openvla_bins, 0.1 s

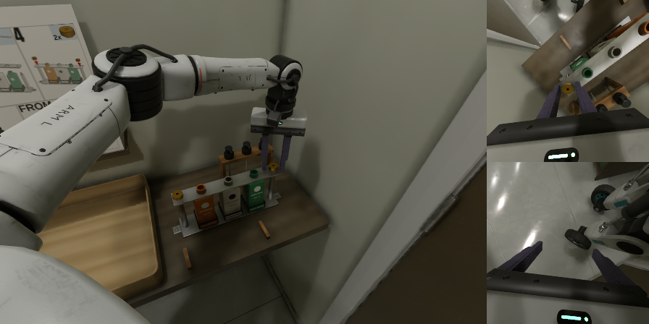R 159 953 243, -29 59 76, 11 -76 64, 128. L 85 10 654, 0 77 64, -99 -9 10, 38. Base. Head 32 40. Camera 1371, 0 -77 -64

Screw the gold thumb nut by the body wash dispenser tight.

128 128 128 128 128 128 255 128 128 128 128 97 102 76 128 128 128 128 128
